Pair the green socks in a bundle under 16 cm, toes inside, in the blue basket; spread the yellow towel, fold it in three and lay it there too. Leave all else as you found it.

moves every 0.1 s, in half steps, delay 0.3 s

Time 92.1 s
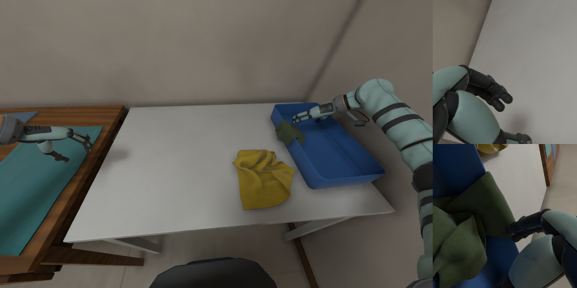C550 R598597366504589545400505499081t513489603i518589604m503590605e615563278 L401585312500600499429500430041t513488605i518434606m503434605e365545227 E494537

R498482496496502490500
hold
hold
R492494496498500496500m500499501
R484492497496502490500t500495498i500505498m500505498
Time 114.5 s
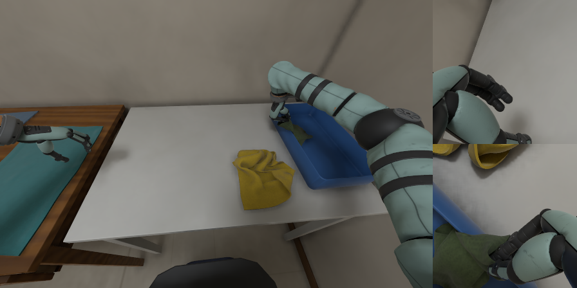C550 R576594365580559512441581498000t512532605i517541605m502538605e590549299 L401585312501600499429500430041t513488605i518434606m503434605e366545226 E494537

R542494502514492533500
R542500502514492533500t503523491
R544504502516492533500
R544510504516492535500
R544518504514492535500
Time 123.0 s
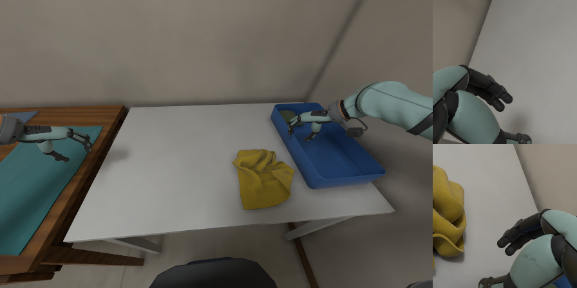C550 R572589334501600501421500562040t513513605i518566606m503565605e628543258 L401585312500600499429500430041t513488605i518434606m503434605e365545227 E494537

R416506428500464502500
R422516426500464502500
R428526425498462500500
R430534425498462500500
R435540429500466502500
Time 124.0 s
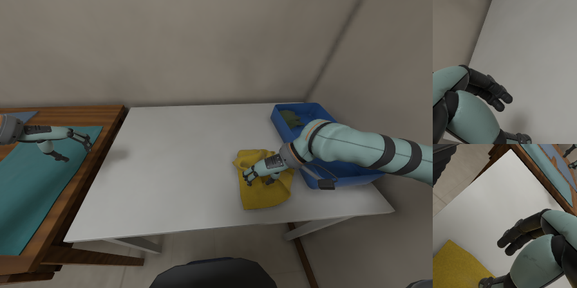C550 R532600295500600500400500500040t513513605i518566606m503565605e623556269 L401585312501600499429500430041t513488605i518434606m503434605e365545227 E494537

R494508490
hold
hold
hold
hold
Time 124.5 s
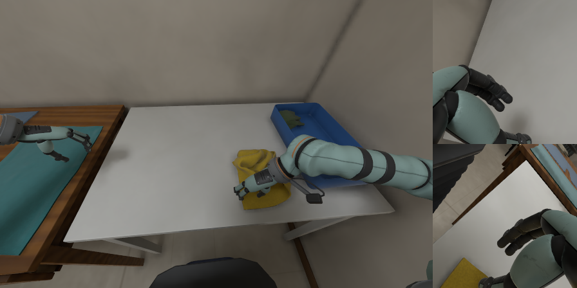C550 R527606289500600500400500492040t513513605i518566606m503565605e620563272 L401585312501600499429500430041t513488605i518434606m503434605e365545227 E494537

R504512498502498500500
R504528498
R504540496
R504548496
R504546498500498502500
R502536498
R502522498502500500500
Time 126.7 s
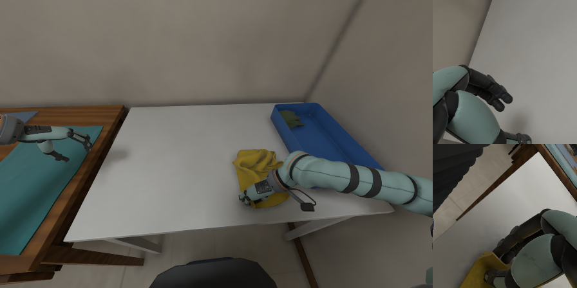C550 R531620290500600501400500491011t513525604i518546606m503551605e622570267 L401585312501600499429500430041t513488605i518434606m503434605e365545227 E494537

Rt500503501i500494499m500495500
Rt500503501m500495500
Ri499498499m500494499
Rt500500499m500493499
Rt500505499i499497499m500497498
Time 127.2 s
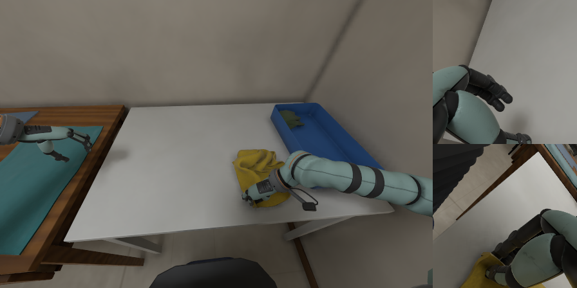C550 R532620290499600501400500491004t513528605i519543606m503545606e622569266 L401585312501600500429500430041t513488605i518434606m503434605e366545227 E494537

Rt501513496i499491497m501495497
Rt502520494i499487495m501494496
Rt502522492i498486494m501492496
R502504498t502522492i497486494
Rt502522492i495488495m500491496
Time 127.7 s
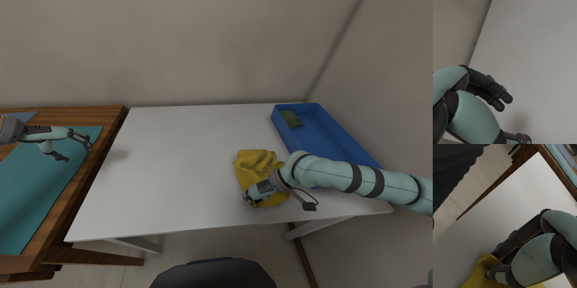C550 R532620290500600501400500491002t513528605i518543606m503543606e622569266 L401585312501600500429500430041t513488605i518434606m503434605e366545227 E494537

R504496500 L512498497500502500500
R510480502i499486494 L532500498500506500500
R520458505 L560500501500510500500
R528434507 L586502500502516500500
R536418508504500498500t504523492 L604504499502520498500
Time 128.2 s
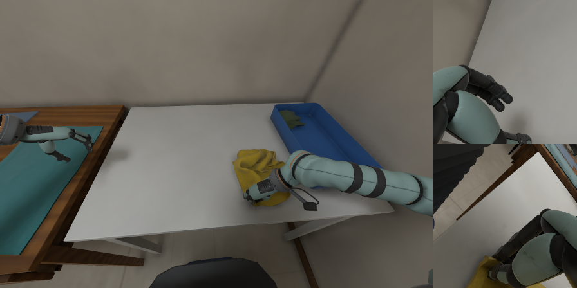C550 R533619290499600501400500491000t510529605i515541605m503542606e623567266 L404586312501600499427500431041t513488605i518434606m503434605e366546229 E494537

R545414510512498495500 L610506501500520498500
R553412512520494493500 L610506501500520498500
R559412511528492491500t504523491m502491495 L610504501502520498500
R563412511533492488500i499485493 L610504499502520498500
R565410513533494486500 L610504499502522496500
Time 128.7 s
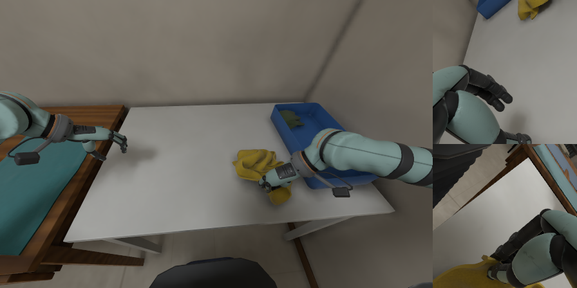C550 R542600293501600508401502490000t511529605i517541605m502542606e627552261 L428588314501600499418500443041t513488605i518434606m503434605e368554240 E494537

R565412513533494486500e465366404 L610506501502522496500
R563412513533492488500 L608506501502520498500
R563412513533492488500 L608506501502520498500
R565412513535492486500e482478421 L610506503500520498500
R563416513533494486500i498486493e501512438 L610506503500520498500
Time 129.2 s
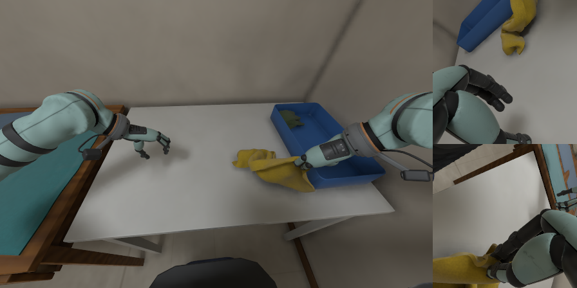C550 R561573299510590541403518486000t512529605i518541605m506542606e624512232 L462590316502600500407502463041t513488605i518434606m503434605e383565266 E494537

R559424511529494489500e510530457 L610506501502520496500
R546440508524494491500e511530473 L610506501502520496500
R524464505514496493500e510520492 L608506501502520498500
R508482502506500496500e506510502 L606506501502520498500
L606508503502520496500
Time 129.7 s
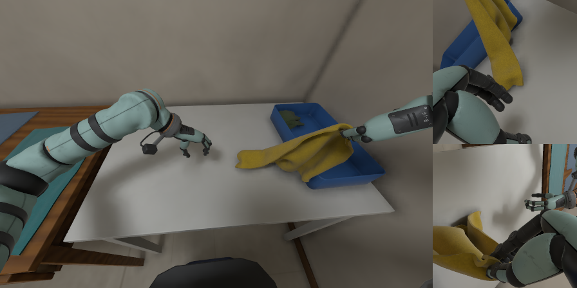C550 R576553304514574565405530487000t512529605i518541605m506542606e622512217 L489592318503600499402503480041t513488605i518434606m503434605e400569281 E494537

L602510501502518496500
L594516499502516496500
L584524500502514496500
L574532500502512498500
L560530501502510498500
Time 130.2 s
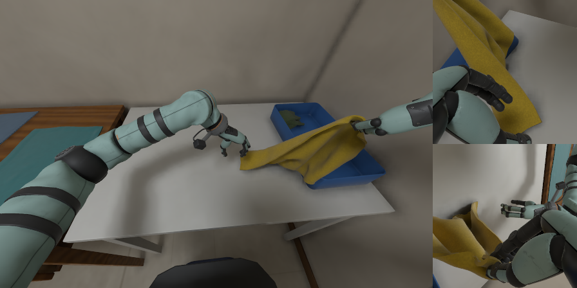C550 R578550305515571568406532488000t512529605i518541605m506542606e623515215 L521596320504600499400504500041t513488605i518434606m503434605e432570292 E494537

L544524502500506498500
L528514501
L510504500502500498500
L500500498
hold
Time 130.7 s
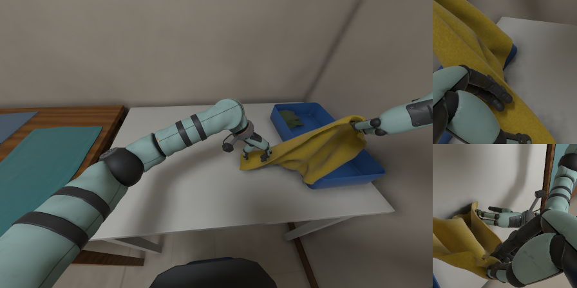C550 R578550305516571568406532488000t512529605i518541605m506542606e623515215 L536603321504600499400504509041t513488605i518434606m503434605e447572292 E494537

hold
hold
hold
R496496498 L494496500
hold
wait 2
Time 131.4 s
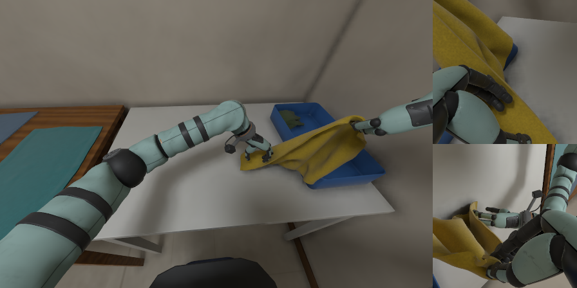C550 R578550305515571568406532488000t512529605i518541605m506542606e623515215 L537604321505600500400505508041t513488605i518434606m503434605e449572291 E494537

hold
R496496498 L488506501500502500500
R494496498 L476516505
R490496498 L465528512500504504500
R486496499 L455538516502506506500
R486498501 L457544516
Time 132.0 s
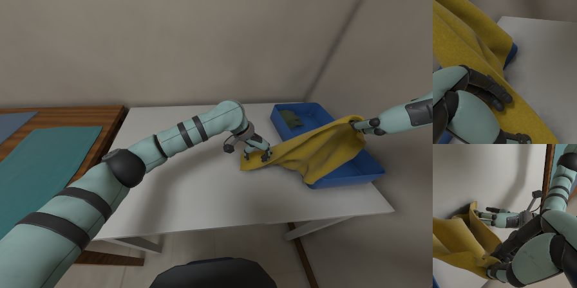C550 R577550305515571568406532488000t512529605i518541605m506542606e623515215 L535604322505600500401505509041t513488605i518434606m503434605e447573291 E494537

R488498501 L467542512500502502500
R490496498 L478538505500502502500
R490496498 L490530498
R490498498 L493518488
R490498498 L489508481
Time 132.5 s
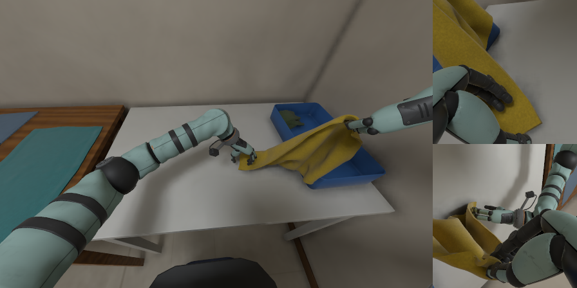C550 R575550306516571568406532488000t512529605i518541605m506542606e624515217 L525615325502600500401502512041t513488605i518434606m503434605e442579290 E494537

R488498499 L485500475
R488498499 L483496473m501501500
R490498498 L489486477
R494498498 L497474482i499501499
L509464488
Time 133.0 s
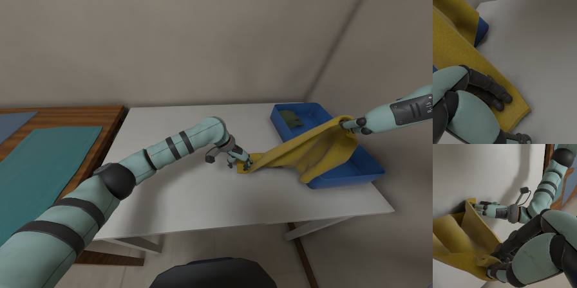C550 R572551306515571568406532488000t512529605i518541605m506542606e624515219 L522620322502600500401502513041t513488605i518434606m503434605e437583288 E494537

R498498498 L518462491
L516468493i500499500m499500500
L512478495
L506486498
L500494498
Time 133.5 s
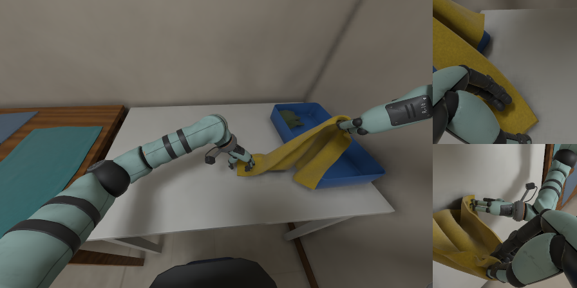C550 R571551306515571568406532488000t512529605i518541605m506542606e624515220 L524614318501600500401501513040t513488605i517435605m504435605e437580289 E494537

L498498498500500500500
hold
hold
hold
hold
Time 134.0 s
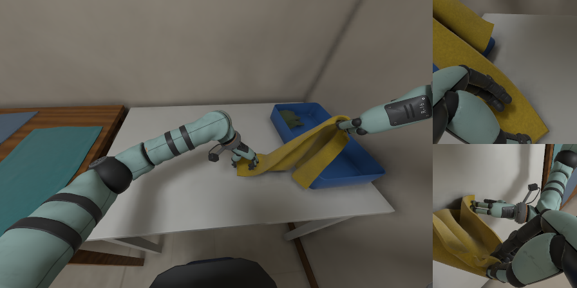C550 R571551306515571568406532488000t512529605i518541605m506542606e624515220 L526611318501600500401501513041t513488605i517434605m503435605e439578290 E494537

hold
hold
hold
hold
hold
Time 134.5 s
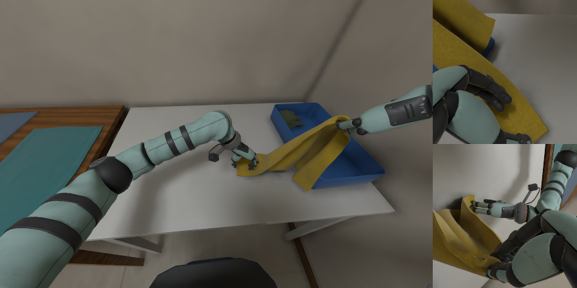C550 R571551306515571568406532488000t512529605i518541605m506542606e624515220 L526611318501600500401501513041t513488605i517434605m503435605e439578290 E494537

hold
hold
hold
hold
hold
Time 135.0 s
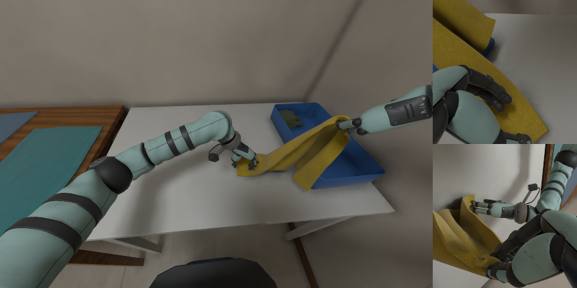C550 R571551306515571568406532488000t512529605i518541605m506542606e624515220 L526611318501600500401501513041t513488605i517434605m503435605e439578290 E494537

hold
hold
hold
hold
hold
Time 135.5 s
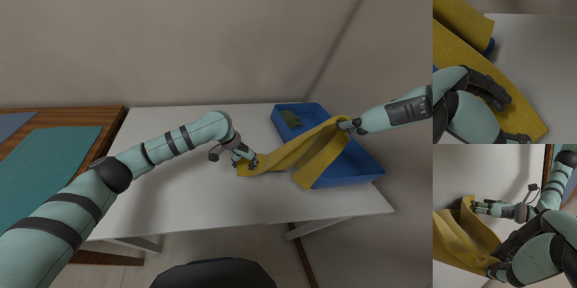C550 R571551306515571568406532488000t512529605i518541605m506542606e624515220 L526611318501600500401501513041t513488605i517434605m503435605e439578290 E494537

hold
hold
hold
hold
hold
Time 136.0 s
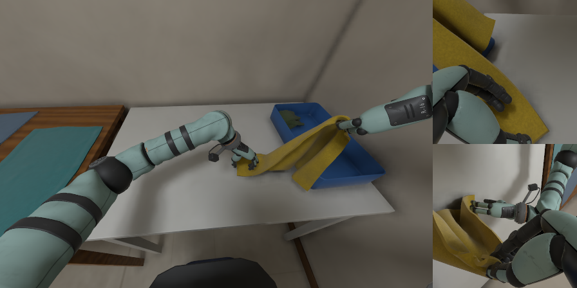C550 R571551306515571568406532488000t512529605i518542605m506542606e624515220 L526611318501600500401501513041t513488605i517434605m503435605e439578290 E494537

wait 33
L498510502500500496500
L498526504500502494500
L498534504500502494500
L498538502
L500526500
L500512498t500497500i500502500m500503500
L502502498t500495500i500505500m500505500
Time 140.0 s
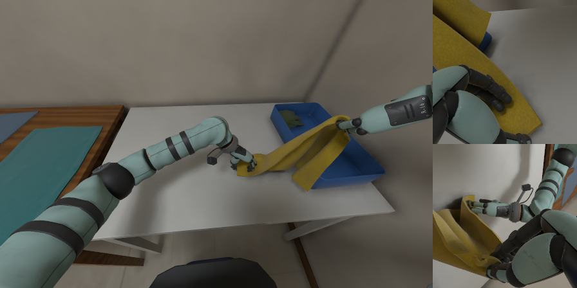C550 R571551306515571568406532488000t512529605i518542605m506542606e624515220 L526618319505600499401505514041t513488605i517434605m503435605e439582288 E494537

L502498498t500495500m500505500
L502498498t500495500i500504500m500505500
L504500496t500496500i500504500m500505500
L504500496t500496500i500504500m500505500
L502498498t500495500i500504500m500505500
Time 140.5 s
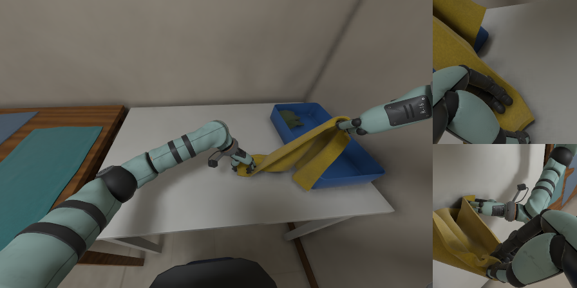C550 R571551306515571568406532488000t512529605i518542605m506542606e624515220 L527621320505600500401505514033t513484605i517438605m503438605e440584287 E494537

L502498498t500495500i501504501m500505500
L504500498t500495500i501504500m500505500
L504500496t500495500i500505500m500505500
L502498496t500495500i500505500m500505500
L502498498t500495500i500504500m500505500
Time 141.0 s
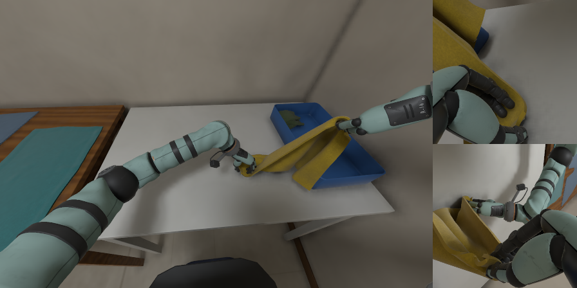C550 R571551306515571568406532488000t512529605i518542605m506542606e624515220 L528621319505600500401505514021t513478605i518444605m503445605e441584287 E494537

L502500498t500495500i500505500m500506500
L502500498t500495500i500505500m500506500
L502500498t500494500i500505500m500506500
L502500498t500494500i500506500m500506500
Lt500492499i500506500m501507499
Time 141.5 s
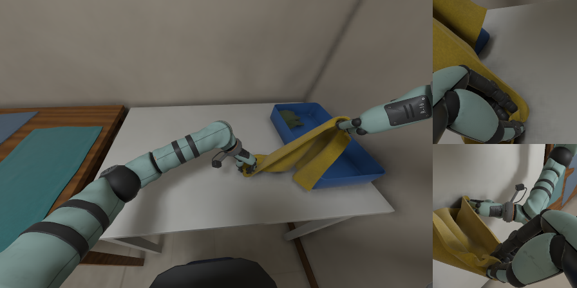C550 R571551306515571568406532488000t512529605i518542605m506542606e624515220 L529620319505600500401505514009t513472605i518450605m503451606e442584287 E494537

Lt500494499i500507499m501503499
Lt500496499i500508498
Lt500489497i499506498m500505498
Lt501481494i499509496m500507497
Lt502474490i498512494m500509495
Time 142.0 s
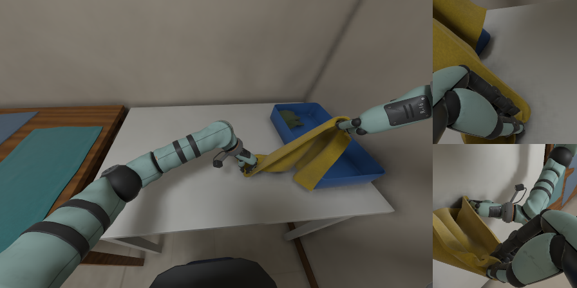C550 R571551306515571568406532488000t512529605i518542605m506542606e624515220 L530620319505600500401505514003t513471606i518456606m504455606e443583288 E494537

Lt503473489i499513494m501510495
hold
Li501511495
Lm500507497
hold
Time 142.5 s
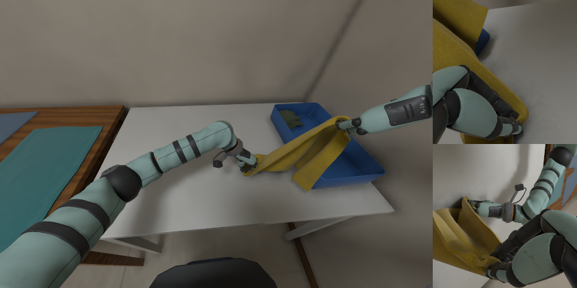C550 R571551306515571568406532488000t512529605i518542605m506542606e624515220 L530620319505600500401505514000t512470606i515462604m504458605e443583288 E494537

hold
hold
Lt502474490
hold
hold
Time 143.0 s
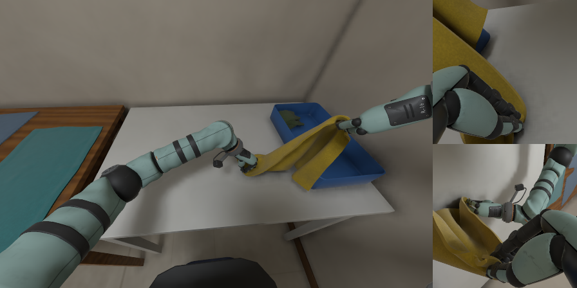C550 R571551306515571568406532488000t512529605i518542605m506542606e624515220 L530620319505600500401505514000t513469606i518463604m504458605e443583288 E494537

Lm500508496
hold
Li498509495
Lt503473489
Lt503473490
Li497510495
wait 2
Li499513494
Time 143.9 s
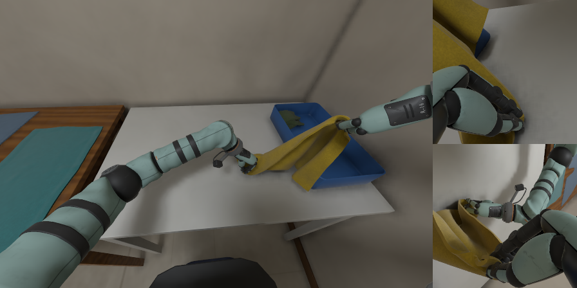C550 R571551306515571568406532488000t512529605i518542605m506542606e624515220 L530620319505600500401505514000t514468606i520461604m503459605e443583288 E494537

hold
hold
hold
hold
hold
hold
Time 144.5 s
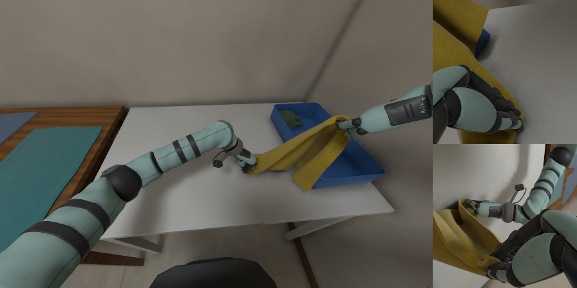C550 R571551306515571568406532488000t512529605i518542605m506542606e624515220 L530620319505600500401505514000t514467606i518460605m503458605e443583288 E494537

hold
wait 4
R496494502 L492484500
R492492508500498500500 L486464505502500500500
R489490517502496500500 L480438511504498498500
R487488521502496502500 L473422515504496500500
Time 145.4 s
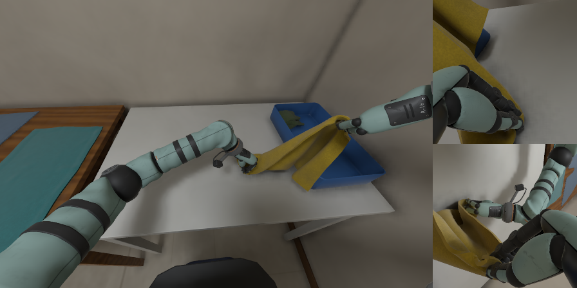C550 R571551306515571568406532488000t512529605i518542605m506542606e624515220 L530620319505600500401505514000t514467606i518460605m503458606e443583288 E494537

R483488525500496502500 L465418520506496500500
R480492533500494502500 L459422526508494500500
R474498549502494502500 L444436537508494500500
R467502564502494502500 L428448547508494500500e456480502
R461506570500492502500 L420454554510492498500m502509496
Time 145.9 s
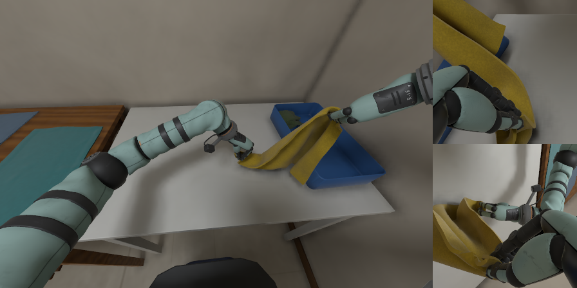C550 R568549313512571569406531484000t512529605i518542605m506542606e626517229 L523602324505600505401505511000t514466606i518460605m503458606e437575291 E494537

R459506574502492502500 L417456556512492499500
R460506574502492502500 L415456556512492499500
R461506572502492502500 L417456554510490500500
R461506572502492502500e466532584 L417456554510490500500
R459506572502492502500e460528578 L417456556512492499500
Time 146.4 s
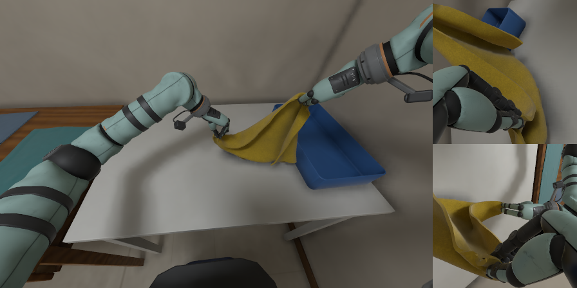C550 R558551331505572569407529477000t512529605i518542605m506542606e626529255 L502588337505599515400505504000t515466606i519459605m507458606e424568291 E494537

R459506572504492502500e453524574 L417458556512492499500
R461508574504492502500 L417458556512492499500
R461506574502492502500 L416456554512492499500
R461508574502492504500 L416458554512490499500
R461508574504492504500 L419456556512490499500
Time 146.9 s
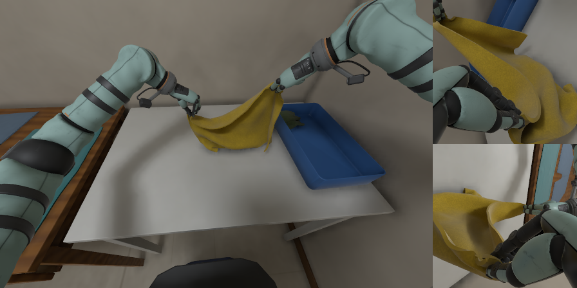C550 R545555354497572570409526469000t512529605i518542605m506542606e612539282 L476576355504596526400506496000t516467606i519459605m507458606e412561289 E494537

R461506572504494502500 L419456556512490499500
R461504572504494502500 L418456554512492499500
R463504570504492502500 L420456552512492501500
R471502557504494502500 L436466541510492502500
R480500539 L457474528508494500500
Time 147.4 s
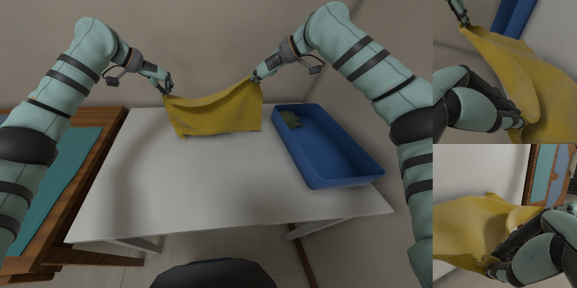C550 R535557373490572569410524463000t512529605i518542605m506542606e598543294 L455566369503593535401507489000t516467606i519459605m507458607e410554289 E494537

R491498516502498500500 L479484511506496502500
hold
L502496496
R502496498502502500500
hold
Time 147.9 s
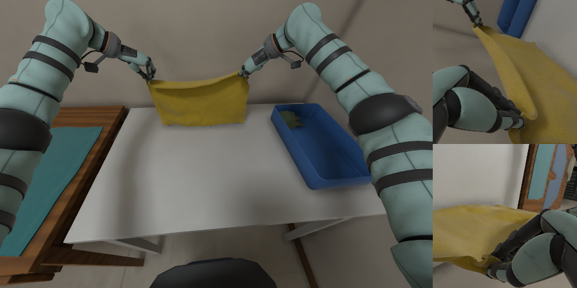C550 R528559384486571569412523459000t512529605i518542605m506542606e581543302 L442560378501591542401508485000t516467606i519459605m507458607e414546290 E494537

hold
hold
hold
R502496494 L502496492
hold
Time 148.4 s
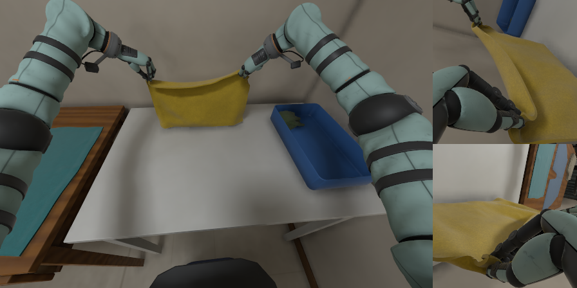C550 R528559384487571570412523460000t512529605i518542605m506542606e581543302 L442560378500591542401507485000t516467606i519459605m507458607e414546290 E494537

R502496494 L502496494
hold
hold
hold
hold
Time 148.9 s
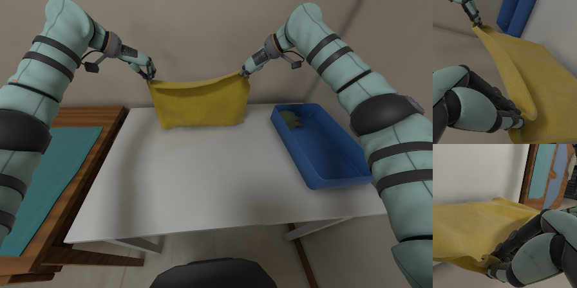C550 R529559384487571570411523460000t512529605i518542605m506542606e582543302 L442560377500591542401507485000t516467606i519459605m507458607e413546290 E494537

hold
hold
hold
hold
hold
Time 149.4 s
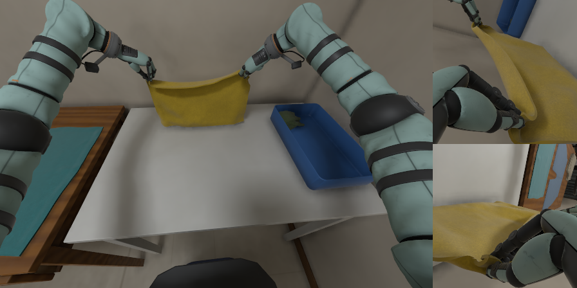C550 R529559384487571570411523460000t512529605i518542605m506542606e582543302 L442560377500591542401507485000t516467606i519459605m507458607e413546290 E494537

hold
hold
hold
hold
hold
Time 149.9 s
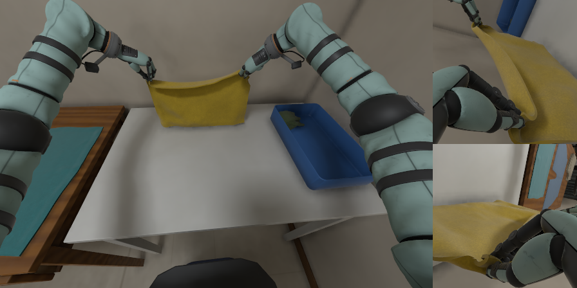C550 R529559384487571570412523460000t512529605i518542605m506542606e582543302 L442560377500591542401507485000t516467606i519459605m507458607e413546290 E494537

hold
hold
hold
hold
hold
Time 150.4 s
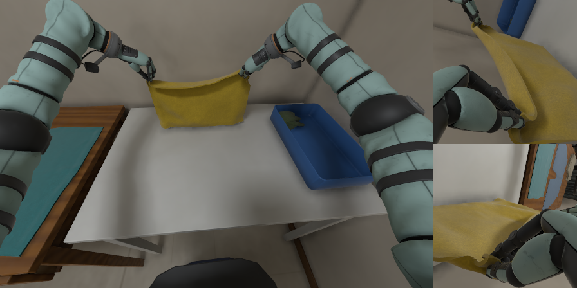C550 R529559384487571570412523460000t512529605i518542605m506542606e582543302 L442560377500591542401507485000t516467606i519459605m507458607e413546290 E494537

hold
hold
hold
hold
hold
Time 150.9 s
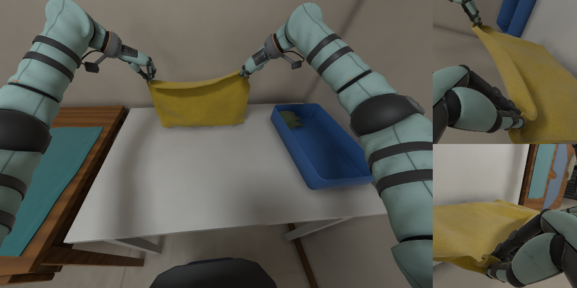C550 R529559384487571570412523460000t512529605i518542605m506542606e582543302 L442560377500591542401507485000t516467606i519459605m507458607e413546290 E494537

hold
hold
hold
hold
hold
